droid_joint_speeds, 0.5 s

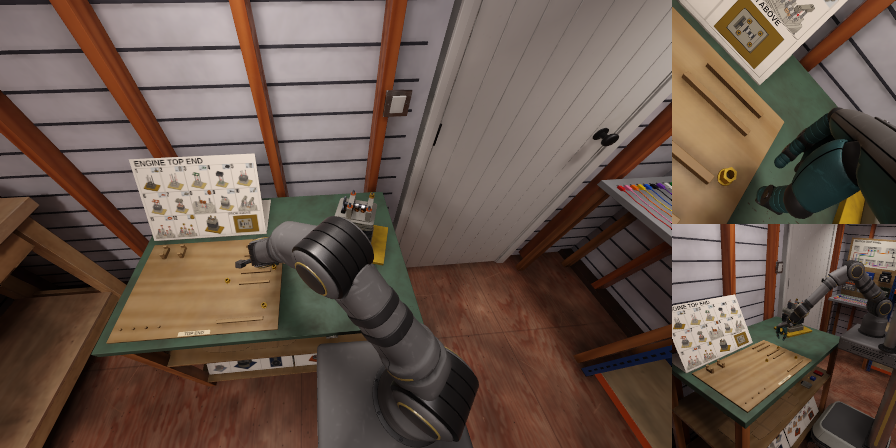R joints -47 42 -2 98 -63 28 101, 463 320 69, 0 0 -100, 100 -1 0, 13, tips 12 22 105, 12 57 106, 6 37 63. Torso joints 578. Base. Camera 17 155 746, 65 -4 -76, -6 -100 0

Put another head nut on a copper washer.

[0.00, 0.02, 0.00, -0.02, 0.01, 0.01, -0.01, 0.85, 0.000, 0.000, 0.000, 0.000, 0.000, 0.000, 0.000, 0.000, 0.000, 0.000, 0.000, 0.000, 0.000]
